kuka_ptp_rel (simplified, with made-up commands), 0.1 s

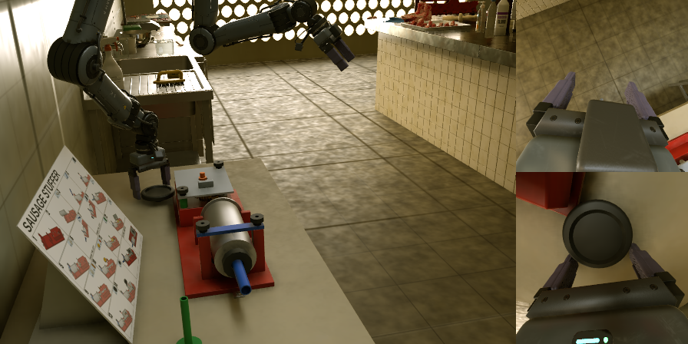R joints -13 34 -90 91 22 -54 -81, -43 -131 24, 0 0 -100, -47 -88 0, 94. L joints -15 7 0 125 -3 -70 3, 466 275 347, 64 6 -77, -3 -99 -10, 94. Torso joints 724. Base. Camera 748 -1402 643, -31 88 -37, 95 32 -4

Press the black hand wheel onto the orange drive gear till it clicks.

R: PTP_REL {A1 0.03, A2 0.10, A3 0.15, A4 0.08, A5 -0.23, A6 0.01, A7 0.06}
